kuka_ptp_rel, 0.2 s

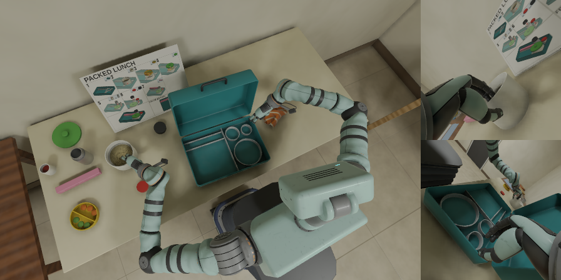R joints 67 65 -48 107 128 -79 -18, 483 -150 887, 0 0 -100, 0 100 0, 24, tips 13 21 105, 17 58 106, 3 58 105. L joints 22 60 -12 113 25 -87 97, 565 445 847, 40 27 -88, -72 -50 -48, 24, tips 12 -21 104, 18 -58 105, 4 -58 105. Torso joints 172. Base. Camera 227 273 1823, 27 -18 -95, -44 -89 5

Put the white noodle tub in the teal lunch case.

R: GRIP(24.4)
L: PTP_REL {A1 -0.26, A2 -0.18, A3 -0.22, A4 -0.29, A5 -0.65, A6 0.56, A7 0.09}
L: GRIP(24.1)
